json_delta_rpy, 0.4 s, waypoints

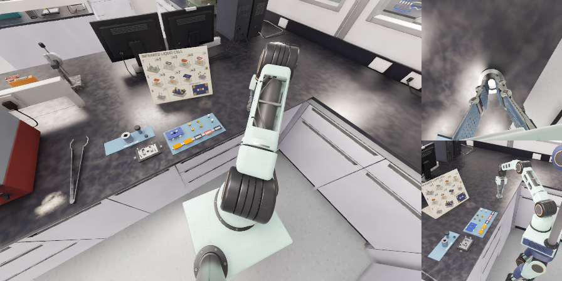R 543 -406 893, 0 1 -100, -71 -71 0, 18. Base. Camera -14 109 1528, 52 -20 -83, -37 -93 0

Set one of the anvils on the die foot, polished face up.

{"arm": {"position": {"x": -0.1, "y": 0.1, "z": -4.4}, "grip": 0.24}}
